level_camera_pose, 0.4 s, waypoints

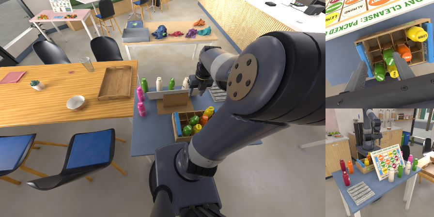R 184 468 397, 0 100 0, 100 0 9, 52. Base. Head -6 57. Camera 1602, 0 84 54, 100 0 0
R546617349500600500600500509052 B500500500 E500500

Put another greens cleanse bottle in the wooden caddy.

R534616386500600500600500509052
